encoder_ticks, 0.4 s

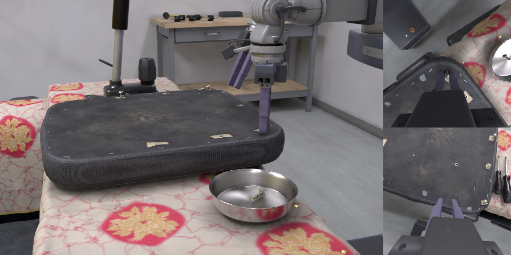R joints -12 21 25 0 -62 0, 596 -54 112, 46 10 -88, 21 -98 0, 22. L joints 6 95 95 0 -90 143, 638 228 84, 0 0 -100, 53 85 0, 12. Torso joints 693. Camera 1019 1029 378, -25 -91 -32, -96 27 -1
1912,21,25,2049,1344,2046,22,2112,95,95,2048,1024,3671,12,693

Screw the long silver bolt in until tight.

1913,21,25,2049,1344,2046,22,2111,95,95,2047,1024,3069,10,693
